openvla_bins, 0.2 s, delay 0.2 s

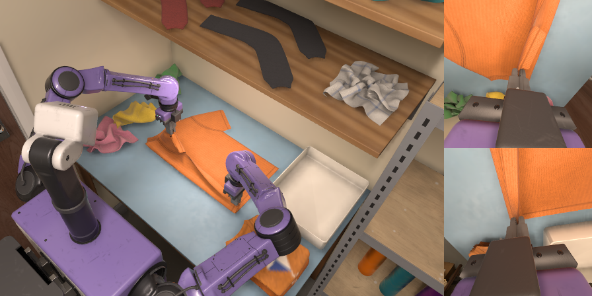R 49 183 1334, -4 65 76, 65 -56 52, 5. L -197 -70 1453, -4 65 76, -65 56 -52, 4. Base. Camera 1189, 4 -64 -76

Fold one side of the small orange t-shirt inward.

128 128 128 128 128 128 16 128 128 128 128 128 128 14 128 128 128
